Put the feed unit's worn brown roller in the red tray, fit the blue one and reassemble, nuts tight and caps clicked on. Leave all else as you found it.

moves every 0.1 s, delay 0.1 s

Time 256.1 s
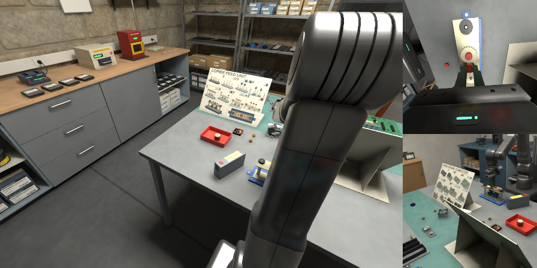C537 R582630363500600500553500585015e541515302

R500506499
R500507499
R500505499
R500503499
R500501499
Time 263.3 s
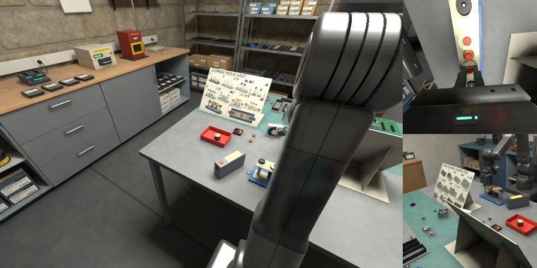C537 R588631359500600500553500585015e543515302

R500500499500500500513
hold
hold
hold
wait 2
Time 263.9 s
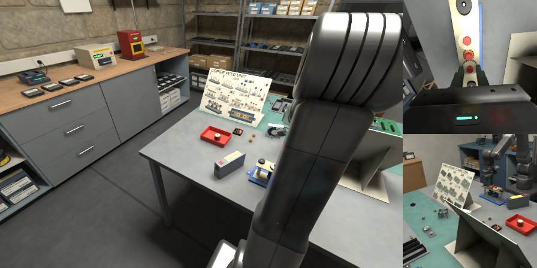C537 R588631359500600500553500585028e543515302

R499493500
R499481500
R496470496
R489464489
R479466481500500500540
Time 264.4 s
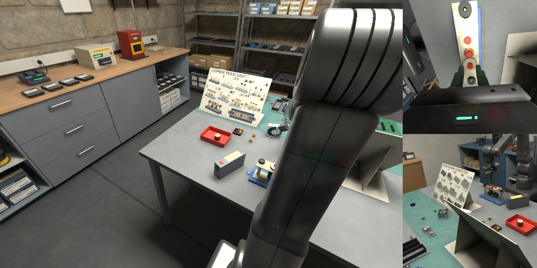C537 R588624358500600500553500585028e541514297

R470471474500500500540
R467477470500500500540
R468481471500500500540
R473485476499500500540
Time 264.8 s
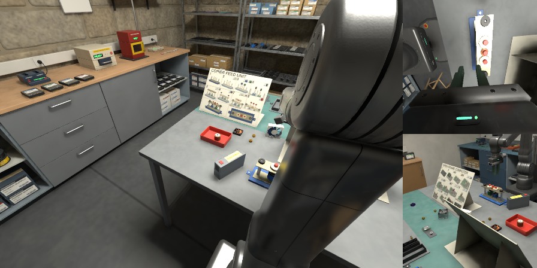C537 R576611348500600501553499585036e531511278

R480489482499500501522
R488493489
R495497495
hold
